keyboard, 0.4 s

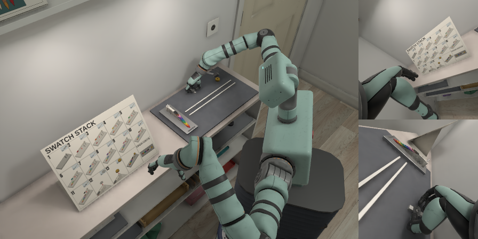R 78 1168 1248, 1 100 0, -88 1 -48, 14, tips 14 20 90, 14 59 91, 6 36 62. L -33 855 536, 0 100 0, 96 0 -29, 81, tips 13 10 103, 18 -89 104, 3 -90 105. Base. Camera 1184, 0 75 67, 100 0 0

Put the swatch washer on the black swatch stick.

R> x6 thumb 0 4 0 index 0 -5 0
